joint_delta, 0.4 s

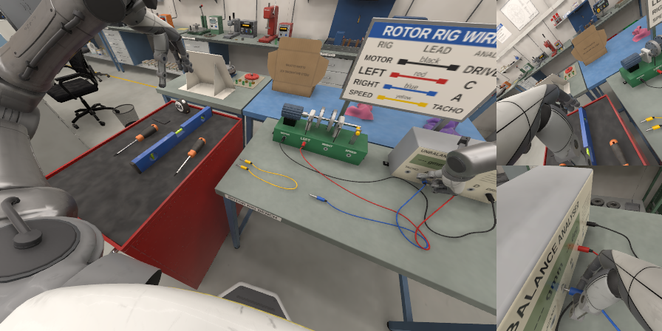R joints 61 75 -73 74 -113 63 -43, 696 -531 43, 52 23 -82, -19 -91 -38, 0, tips 18 39 122, 19 61 122, 7 48 68, -11 46 60. L joints 58 79 -17 124 80 -99 52, 568 361 389, 0 0 -100, -100 0 0, 104, tips 9 10 133, 25 -112 135, 6 -113 135, -11 -113 131. Torso joints 728. Base. Camera 130 22 566, 65 19 -74, 28 -96 0

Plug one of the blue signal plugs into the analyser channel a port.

R505483502467504499482500t503529486i506475483m500500500r500500500 L501497497497498500499500 B500500500
